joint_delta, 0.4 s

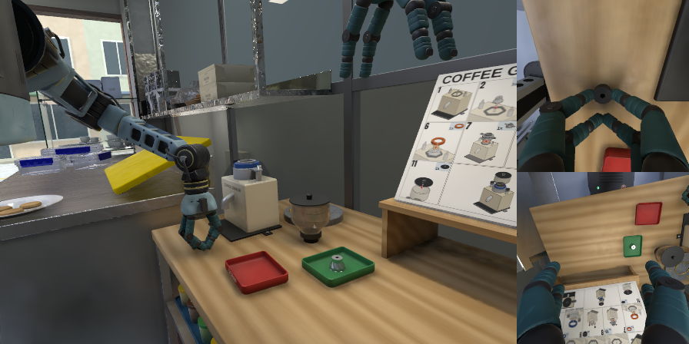R joints 98 12 -74 57 -93 109 136, 564 -78 389, 0 0 -100, 0 100 0, 112, tips 19 -66 131, 19 66 131, -19 66 131, -19 -66 131. L joints 26 72 -61 111 -116 63 48, 359 315 20, 1 -8 -100, 99 16 0, 19, tips 19 17 131, 19 -18 131, -19 -6 127, -19 6 127. Torso joints 738. Base. Camera 256 -387 324, 35 92 -18, 93 -36 -6

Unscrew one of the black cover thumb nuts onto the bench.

L500500500500500500500512t500507500i500493500m500490501r500510501 B500500500
